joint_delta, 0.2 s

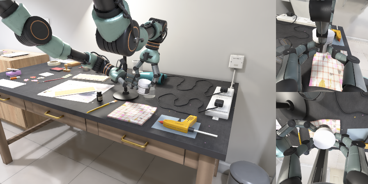R joints 31 -9 66 4 -102 96, 552 -118 139, -11 19 -98, -2 -98 -19, 49, tips 0 -29 145, 12 38 146, -12 37 147. L joints 31 -10 33 -115 68 165, 550 -86 108, 8 -92 -39, -99 -12 7, 28, tips 0 21 142, 12 -25 144, -12 -23 144. Torso joints 826. Camera -186 -492 406, 82 45 -36, 48 -88 0

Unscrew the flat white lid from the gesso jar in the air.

R497496509515496200485t500526489i500470494m500472493 L510494480501498494475t500486496i500513498m500511498
